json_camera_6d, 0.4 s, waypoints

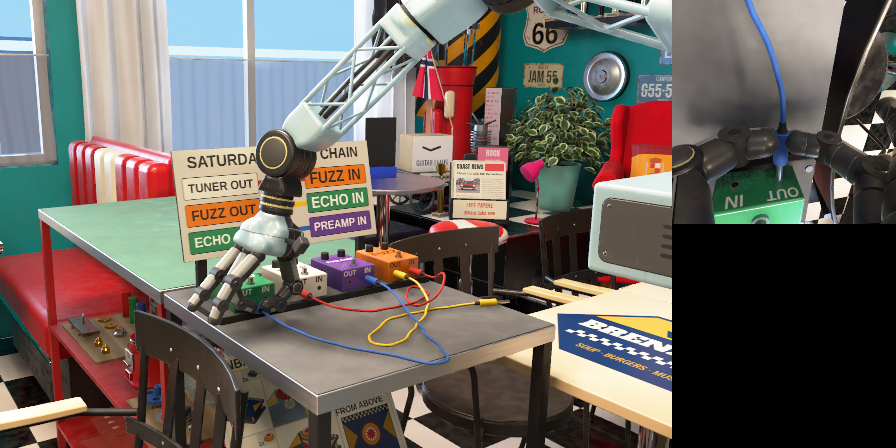R -139 153 1231, -19 98 7, -79 -11 -60, 5, tips 0 -17 157, 30 94 176, 0 11 159, -30 108 170. Camera 436, 1 -98 -21
{"arm": {"position": [-0.139, 0.153, 1.231], "rotation": [0.579, 0.173, -0.797, -0.792, -0.111, -0.600], "gripper": 0.005, "thumb": [0.000, -0.017, 0.157], "index": [0.030, 0.094, 0.176], "middle": [0.000, 0.011, 0.159], "ring": [-0.030, 0.108, 0.170]}}

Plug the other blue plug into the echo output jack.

{"arm": {"position": [-0.145, 0.151, 1.240], "rotation": [0.572, 0.166, -0.803, -0.799, -0.109, -0.591], "gripper": 0.000, "thumb": [0.000, -0.004, 0.149], "index": [0.030, 0.095, 0.176], "middle": [0.000, -0.010, 0.145], "ring": [-0.030, 0.108, 0.170]}}
